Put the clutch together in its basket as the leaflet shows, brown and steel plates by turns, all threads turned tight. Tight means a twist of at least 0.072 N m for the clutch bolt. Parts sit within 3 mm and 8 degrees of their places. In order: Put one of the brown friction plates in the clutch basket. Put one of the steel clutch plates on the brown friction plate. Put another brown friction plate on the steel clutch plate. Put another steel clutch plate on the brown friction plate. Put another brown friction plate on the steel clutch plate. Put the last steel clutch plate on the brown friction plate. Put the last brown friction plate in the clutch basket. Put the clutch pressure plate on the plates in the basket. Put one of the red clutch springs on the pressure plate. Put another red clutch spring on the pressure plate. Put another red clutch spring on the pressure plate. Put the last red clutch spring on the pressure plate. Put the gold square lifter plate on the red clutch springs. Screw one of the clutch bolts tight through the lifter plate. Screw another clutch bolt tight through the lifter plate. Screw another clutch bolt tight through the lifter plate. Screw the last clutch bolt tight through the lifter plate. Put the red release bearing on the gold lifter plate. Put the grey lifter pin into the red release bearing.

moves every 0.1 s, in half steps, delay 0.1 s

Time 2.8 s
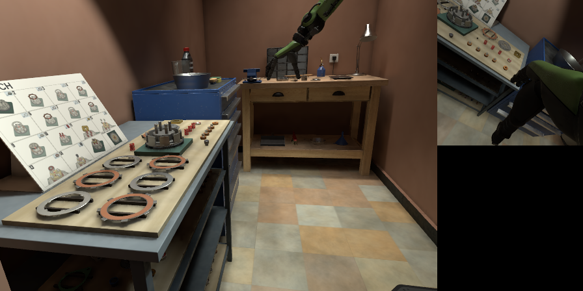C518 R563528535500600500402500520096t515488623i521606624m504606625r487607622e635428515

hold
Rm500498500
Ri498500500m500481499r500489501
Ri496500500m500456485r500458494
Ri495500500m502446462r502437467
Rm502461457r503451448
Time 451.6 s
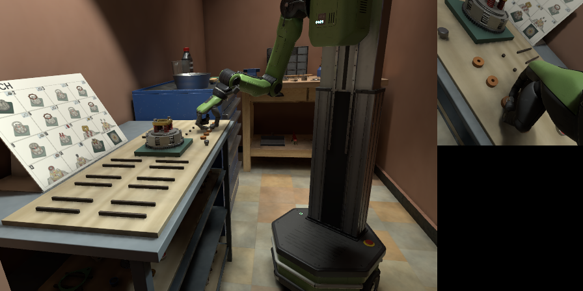C518 R485576519500600500404500473002t518534606i519557607m507544571r490540563e558541579

R499482498m500500497r500500497
R494464492500502500500m500500497
R479446476m500500497r500501497
R465438456500500500500
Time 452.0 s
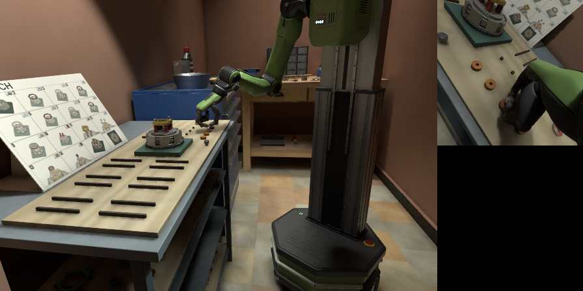C518 R484572518500600500404500474001t518534606i519556607m507544567r490540559e557541578

R454436442500496500500m500501497r500501498
R449438436500494500500
R444438434500492500500
R444440434500490500500r500502499
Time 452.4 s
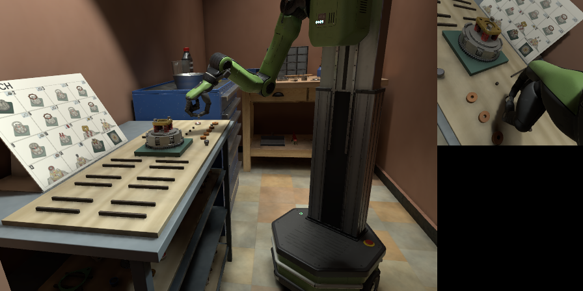C518 R475559507500600500404500472002t518534606i519556607m507545563r490542557e546538564

R444444434500490500500
R445452432500490500500
R439466425500488500500
R437484422498486501500
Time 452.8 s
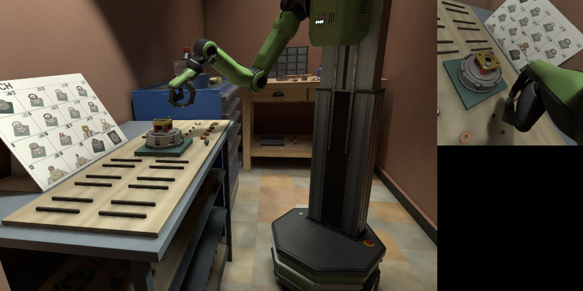C518 R463547492500600501406501465002t518534606i519556607m507545563r490544556e534530547

R435496424498486501500
R439504428498488501500
R457516450498492501500
R480528473498494501500
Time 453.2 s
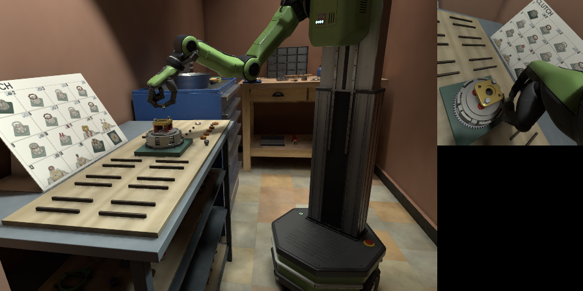C518 R449545476501600501410501456002t518534606i519556607m507545563r490544556e525516532

R492522491
hold
hold
hold
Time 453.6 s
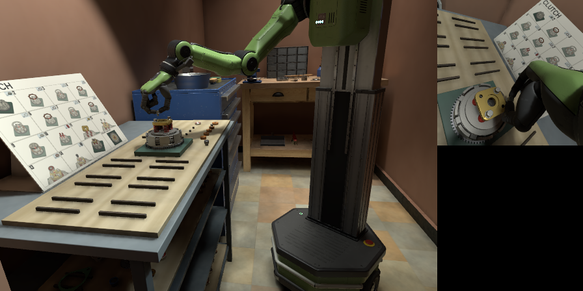C518 R446549472500600500412500453002t518534606i519556607m507545563r490544555e524513529

R501504502
R501508502
R501510502
R501514502
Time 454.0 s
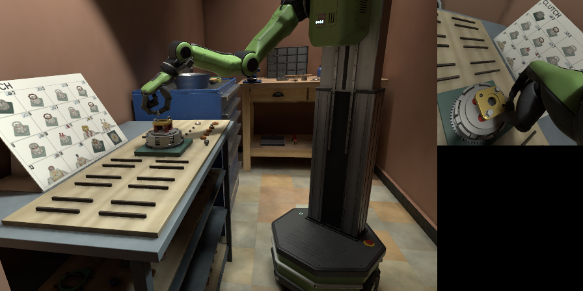C518 R446550472500600500412500453002t518534606i519556607m507545563r490544555e524514530

R501516502
R502516499
R502508499
Rt500507497
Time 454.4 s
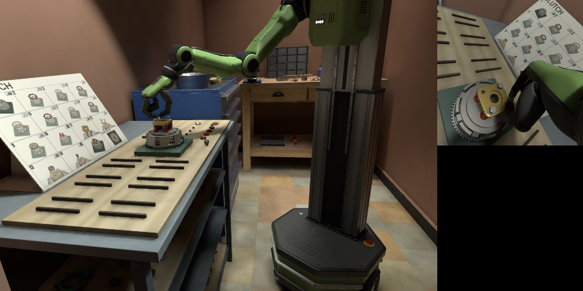C518 R446553473500600500412500453001t518534606i519556607m507545563r490544555e524515530

hold
hold
Rt500504498i500498500
R497496500t501500500i500499500
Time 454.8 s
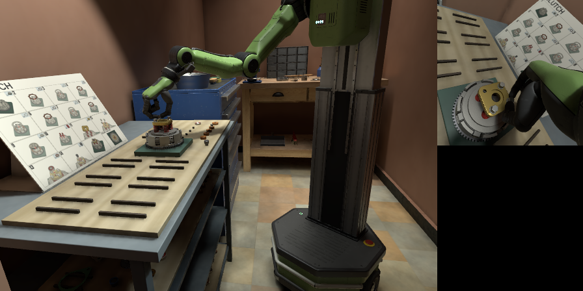C518 R447553473500600500412500453001t517534607i519555607m507545563r490544556e525515530

Rt500498500i500502500
Rt500497500i500503500
Rt500497499
hold
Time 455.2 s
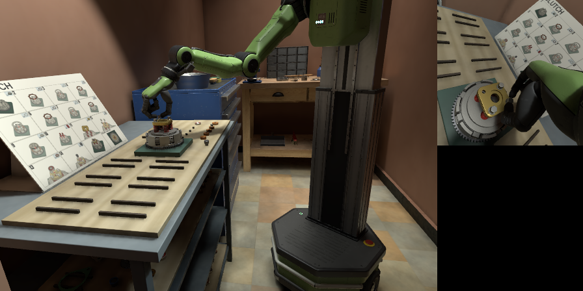C518 R446553473500600500412500453006t518530607i519558607m507545563r490544556e524515530

Rt500501499i500497501m499499511r500497511
Rt500501500i500496501
Ri500496501r500498508
Ri501495500
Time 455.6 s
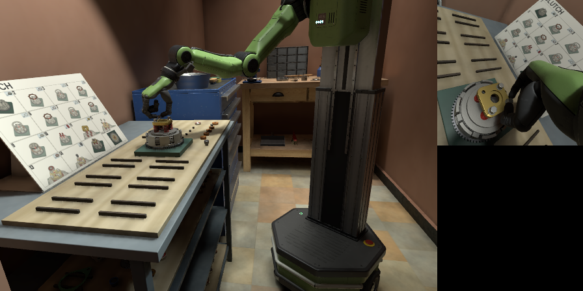C518 R446553473500600500412500453004t518530607i519555608m506543573r490540565e524515530

Rt500503499i500498499
Rt500506498i500497497m500500498r500500497
Rt501508496i501495495m500500497
Rt500506497i501495496m500500497r500500497
R500500500t500507497i501492496m500500497r500500497
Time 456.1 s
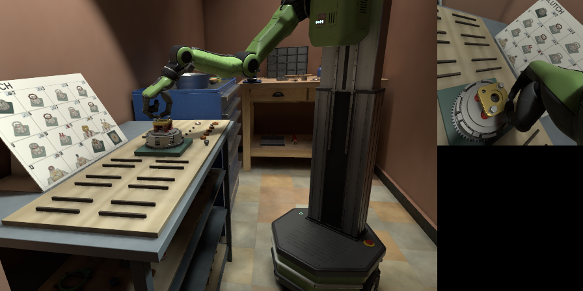C518 R446553473500600500411500453001t518533606i519554608m506544571r490540563e524515530

Rm500500497
Rt500506497m500500497r500500497
Rm500500497r500501497
hold
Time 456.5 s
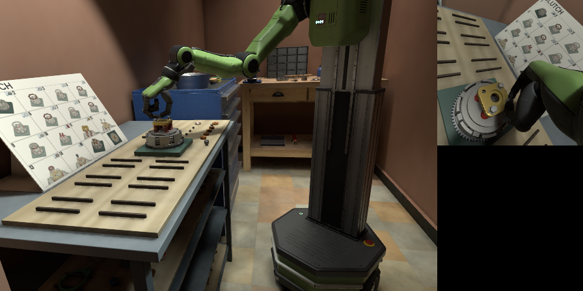C518 R446553473500600500411500453000t518534607i519554608m506544568r490540560e525515530

Rm500500497r500501497
hold
hold
Rm500501498r500501499
hold
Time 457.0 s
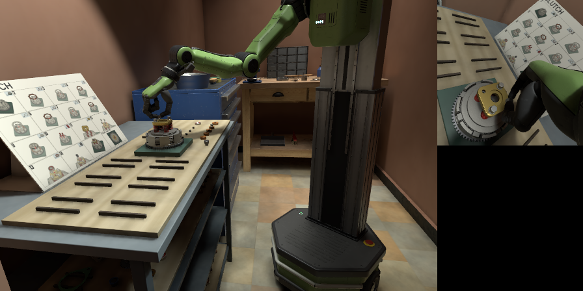C518 R446553473500600500411500453001t518534607i519554608m506544564r490542556e525515530

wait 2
Rt501504498i501497498m500500501r500500501
Rt500498500i500504500m500500502r500499502
Rt499498500i501505500m500500503r500499503
Rt496498500i504503500m500500503
Rt493500500i507500500r500500502
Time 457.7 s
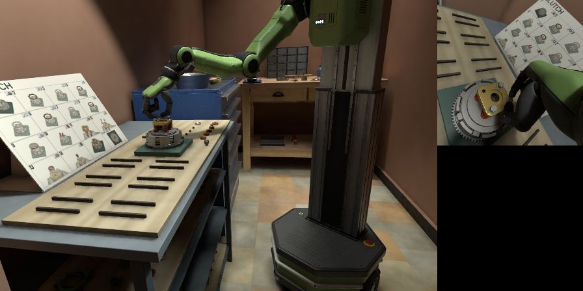C518 R446553473500600500411500453005t518532607i519558608m506545565r490542558e525515530

Rt491502500i507497500m500499502
Rt494503500i504496500r500500502
Rt500505499i500495499m500500502
Rt505508498i496492497
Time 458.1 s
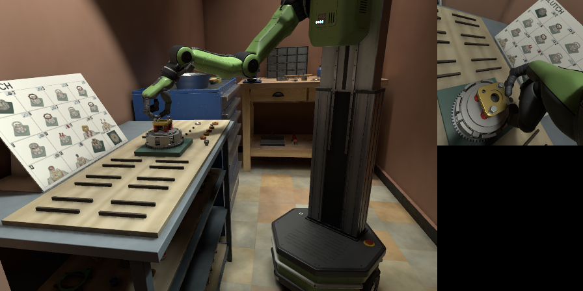C518 R446553473500600500411500453001t509534607i527555608m506544567r490542560e524515530

Rt506509497i494491496
Rt507507498
Rt507507497
Rt506508496i499493496m500500501r500500501
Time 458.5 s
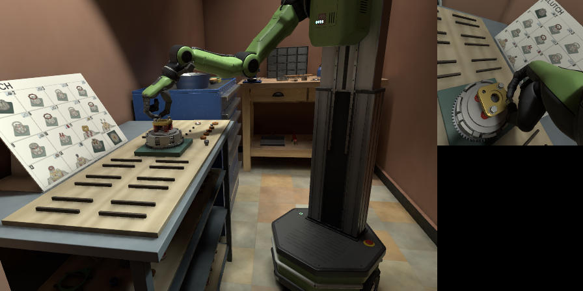C518 R446553473500600500412500453000t512534608i522554609m506544569r490542561e524515530

Rt506508496
Rt505509495i499492495
Rt505509495
Rt505509495
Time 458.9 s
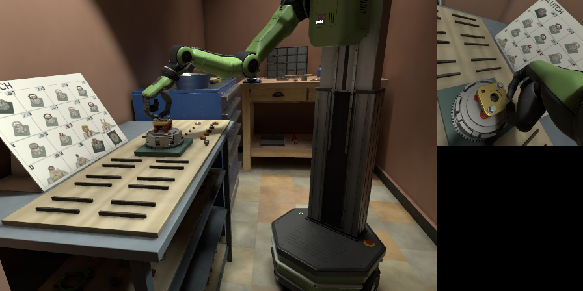C518 R446553473500600500411500453000t515534608i521554609m506544569r490542562e524515530

Rt505509495
Rt505510495
Rt502500499i498501500
Rt503499498i498504499
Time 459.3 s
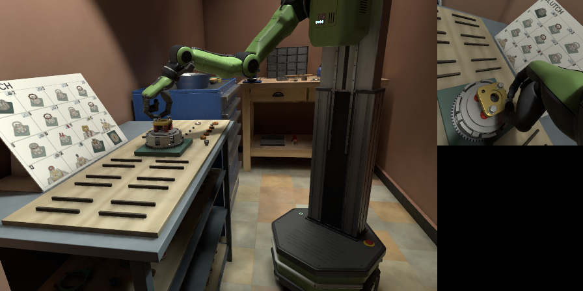C518 R446553473500600500411500453001t517533608i520554609m506544569r490542562e524515530

Rt502498499i498505500
Rt498499500i501503500
R498498501t494500500i506501500
Rt491501500i508498500
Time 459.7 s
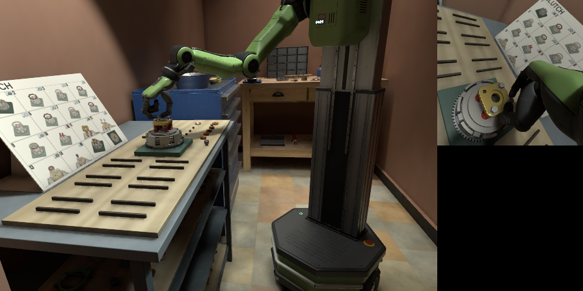C518 R446553473500600500412500453005t518532607i519559609m506544570r490542562e525515530

Rt492502500i507497500
Rt496503499i502495499
Rt502507499i497493498
Rt506509497i495490496
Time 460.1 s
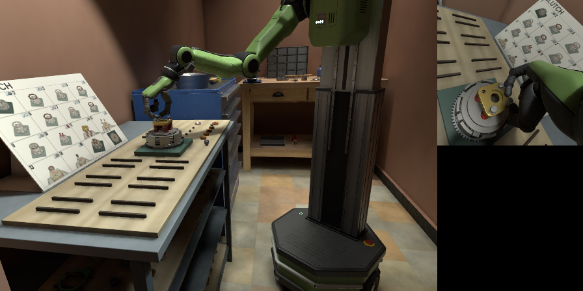C518 R446553473500600500412500453000t509534606i527554608m506544570r490542562e524515530

Rt507507498i495492496
hold
Rt507507497
Ri498493495
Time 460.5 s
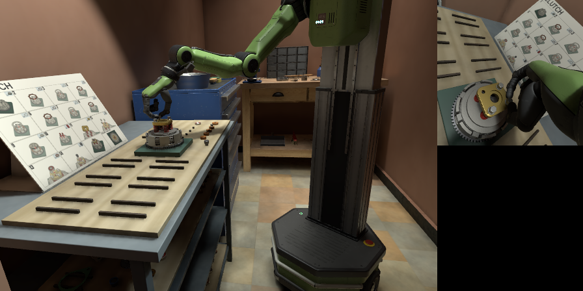C518 R446553473500600500411500453000t513535608i523554609m506544570r490542562e524515530

Rt506508495
hold
Rt506509495i498492495
hold
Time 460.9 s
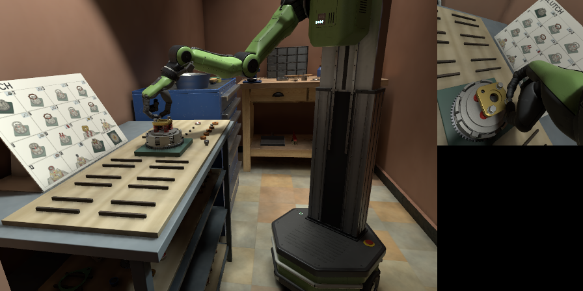C518 R446553473500600500411500454000t516534607i522554609m506544570r490542562e524515530

hold
Rt502500499i499500499
Rt502499499i499503499
Rt502498499i499505500
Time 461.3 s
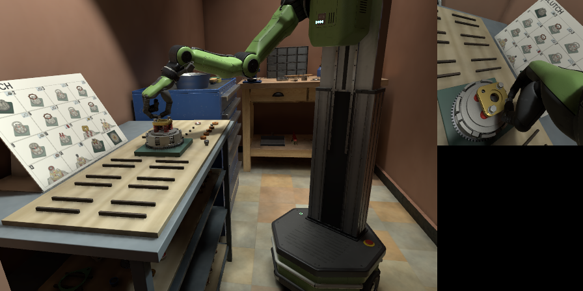C518 R446553473500600500411500453001t519533607i519555608m506544570r490542562e524515530

Rt499498499i500504500
Rt495499500i504502500
Rt491501500i507499500
Rt491502500i508497500
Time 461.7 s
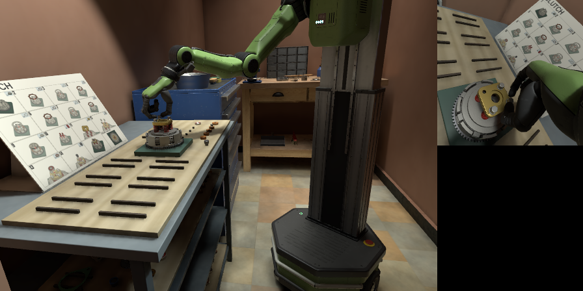C518 R446553473500600500412500453005t516531606i521559608m506544570r490542562e525515530

Rt494503500i504496500
Rt500505499i499494498
Rt505508498i495491497
Rt507509497i495490496
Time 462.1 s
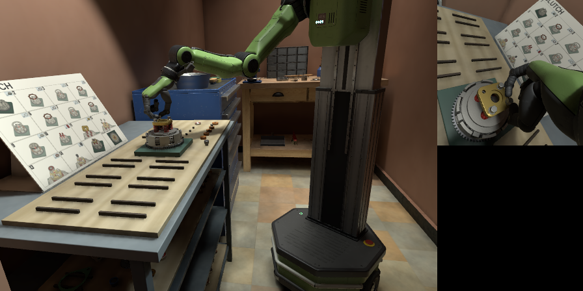C518 R446553473500600500412500453000t510535606i526553607m506544570r490542562e524515530

Rt507507498i496493497
hold
R502502499t507507497i496493495
Rt506507496i497493495
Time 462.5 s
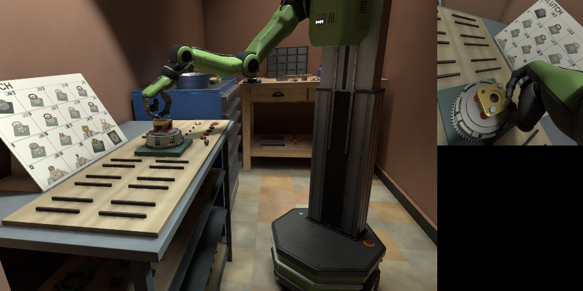C518 R446553473500600500411500453000t513535608i524553609m506544570r490542562e524515530

Rt506508496
Rt506508495i496493495
Rt506509495
Ri499492495
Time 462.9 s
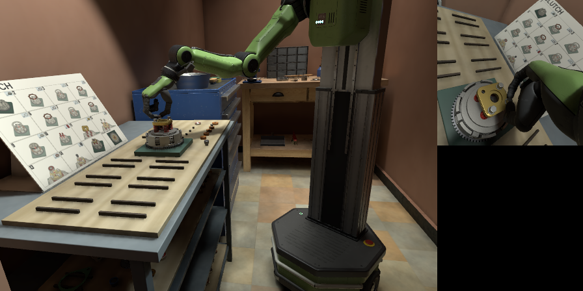C518 R446553473500600500411500453000t516534607i521554609m506544570r490542562e524515530

hold
Rt502507496i499494496
Rt501502498i499500498
Rt502498499i499505499
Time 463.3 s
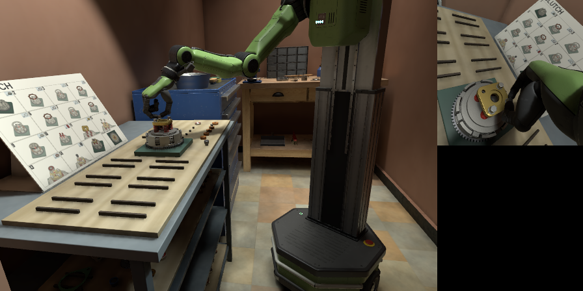C518 R446553473500600500411500453001t518534607i519554609m506544570r490542562e524515530

hold
Rt501498500
Rt499499500
Ri501500500
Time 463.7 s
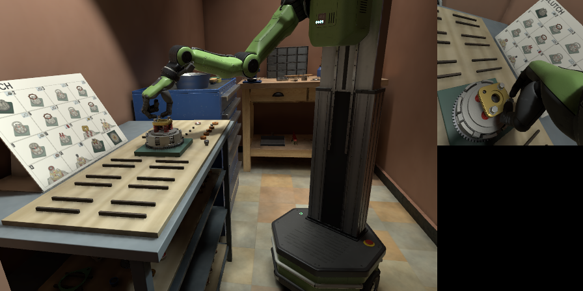C518 R446553473500600500412500453005t519531606i518559608m506544570r490542562e525515530

Rt501500500i500501500
Rt499500500i500502500m500500502r500500501
Ri499503500r500499504
Rm500500502
Rt499498500i499503500m500500502
R500500500m500500502
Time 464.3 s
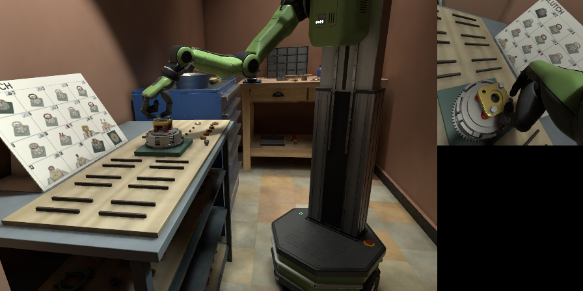C518 R446553473500600500412500453007t518531606i518562608m506544571r490541565e524515530

Ri500502500
R500502500m500499501
Rm500499501
R500502500
hold
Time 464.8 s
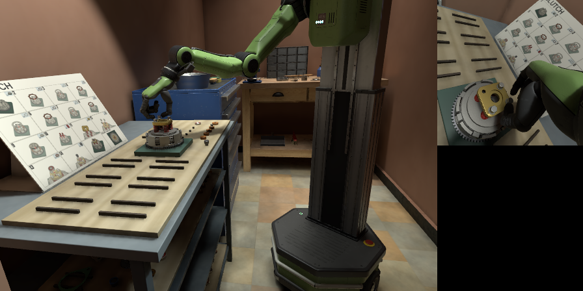C518 R446553473500600500412500453010t517529606i518564608m506544574r490541566e524515530

hold
R500502500
hold
hold
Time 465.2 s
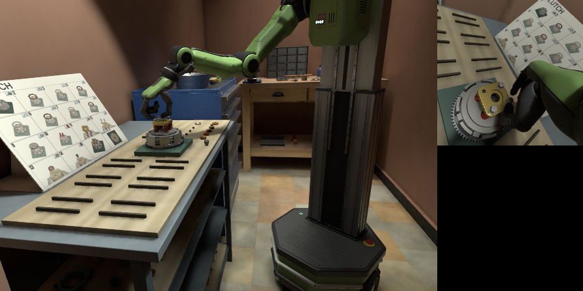C518 R446554473500600500412500453010t517529606i518564608m506543574r490541566e524515530

hold
R502502499
hold
R500502500
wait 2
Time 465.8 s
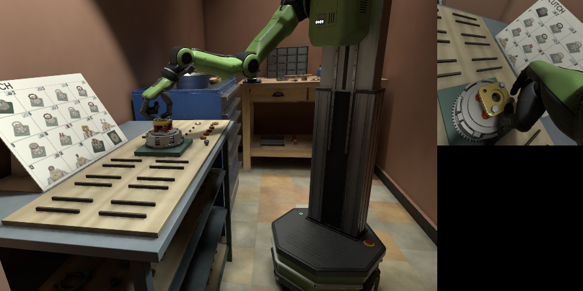C518 R446554473500600500412500453010t517529606i518564608m506543574r490541566e525515530

R500498500
R500496500
R500496500
R500496500
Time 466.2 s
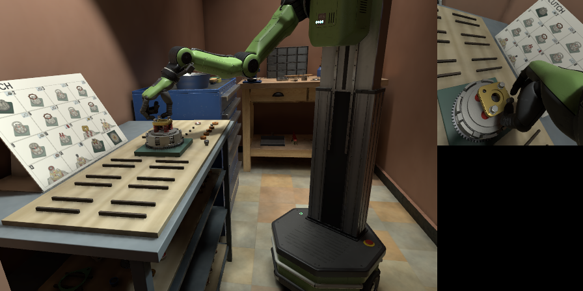C518 R446554473500600500412500453010t517529606i518564608m506543574r490541566e524515530

R500496500
R500496500
hold
hold
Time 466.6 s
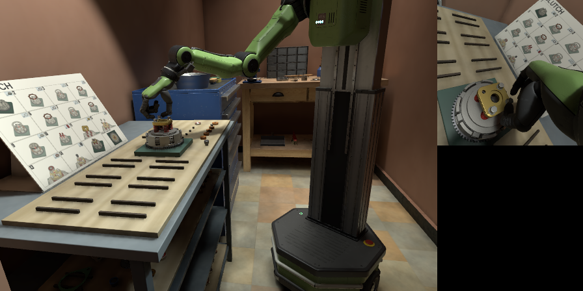C518 R446553473500600500412500453010t517529606i518564608m506543574r490541566e524515530

hold
Rt500505500i500495500
hold
Ri501495500
Rt500498500i501495500
R500500500i501495500
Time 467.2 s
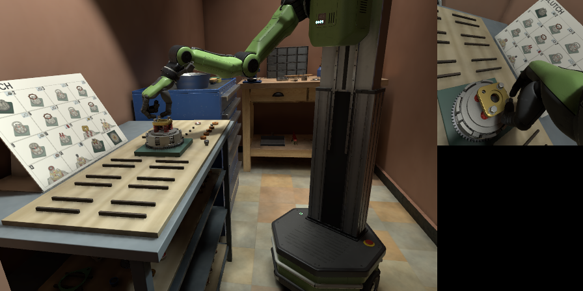C518 R446553473500600500412500453004t517532607i518560608m506543574r490541566e524515530

Ri500495500
Ri500495500
Rt500502499i500498499
Rt501505498i501497497m500500498r500500498
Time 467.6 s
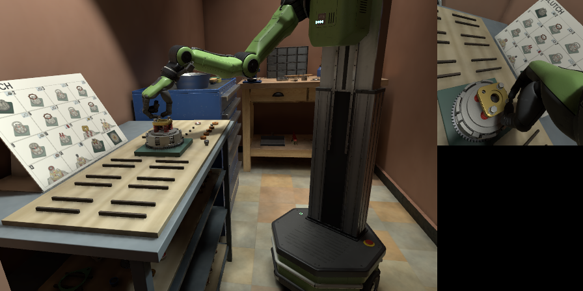C518 R446553473500600500412500453004t517530607i519554609m506543574r490541566e524515530

Rt501507497i501495496m500500497r500500497
Rm500500497r500500497
Rt500507497i501493496m500500497r500500497
Rm500500497r500500497
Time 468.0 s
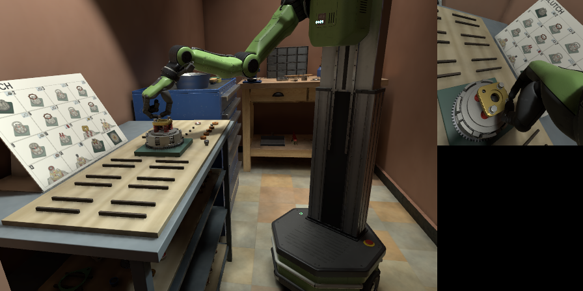C518 R446553473500600500412500453000t518534606i519555608m506543571r490541563e524515530

Rm500500497r500500497
Rm500500497r500501497
hold
Rm500500497r500501497
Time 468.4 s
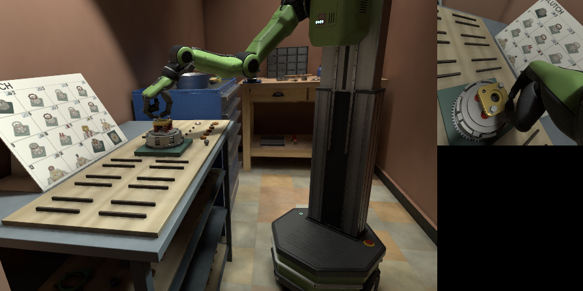C518 R446553473500600500412500453000t518534606i519555608m507543567r490541559e525515530

hold
hold
Rm500501498r500501499
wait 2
Rt500503498i501496498
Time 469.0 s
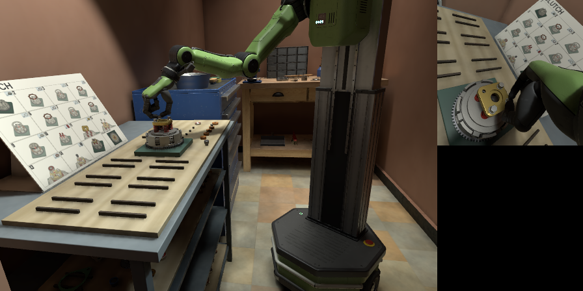C518 R446553473500600500412500453001t518534606i519555608m507544563r490543556e525515530

Rt500500499i500499500m500499501r500499500
Rt500498500i500502500
Rt500497500i500503500
Rt500496500i499504499
Rt500496500i499507500m500500503r500499503
Rt500498500i499505500m500500506r500499505
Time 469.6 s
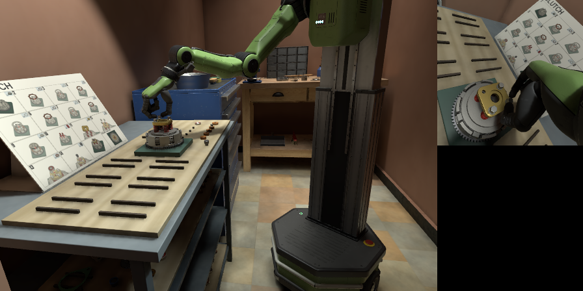C518 R446553473500600500412500453006t518530606i518559608m507543564r490542556e524515530

Rt500502500m500500506r500499505
Rm500500506r500499506
Rr500499505
hold
